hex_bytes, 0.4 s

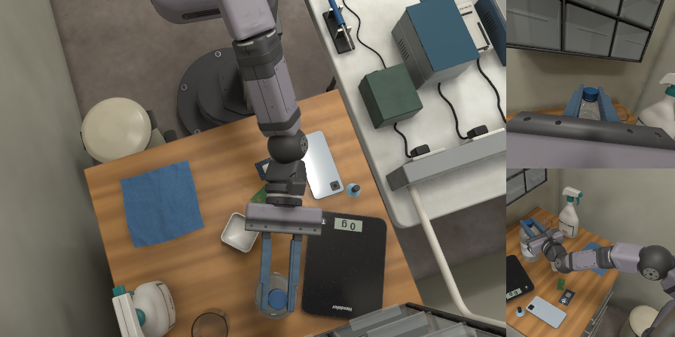R 46 782 -74, -7 8 -99, -100 0 7, 33. Camera 987, 1 98 20, 100 -1 0

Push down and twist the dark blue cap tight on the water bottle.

80380780B6DA7E8823D2A
